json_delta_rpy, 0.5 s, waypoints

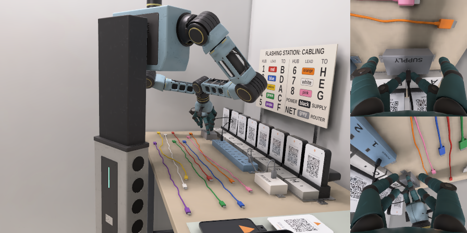R 398 -22 120, 46 20 -87, -41 91 0, 38, tips 19 -27 131, 19 27 131, -19 27 131, -19 -27 131. L 528 54 52, 20 -8 -98, 58 81 6, 112, tips 19 68 130, 19 -68 130, -19 -11 130, -19 10 130. Base. Camera -781 -900 407, 72 67 -18, 68 -73 3

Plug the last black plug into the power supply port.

{"right": {"position": {"x": 0.3, "y": 0.1, "z": -0.4}, "thumb": {"thumb_x": 0.0, "thumb_y": -0.5, "thumb_z": 0.0}, "index": {"index_x": 0.0, "index_y": 0.7, "index_z": -0.1}, "middle": {"middle_x": 0.0, "middle_y": -0.2, "middle_z": -0.4}}, "left": {"position": {"x": -1.1, "y": 0.5, "z": -12.1}, "rotation": {"roll": 0.1, "pitch": 0.2, "yaw": 0.0}, "thumb": {"thumb_x": -0.1, "thumb_y": 0.1, "thumb_z": 0.0}, "index": {"index_x": 0.0, "index_y": 0.6, "index_z": 0.5}, "middle": {"middle_x": 0.0, "middle_y": 28.9, "middle_z": -17.9}, "ring": {"ring_x": 0.0, "ring_y": -29.2, "ring_z": -18.6}}, "base": {"forward": -0.2, "left": 0.0, "turn_left": 0.0}}
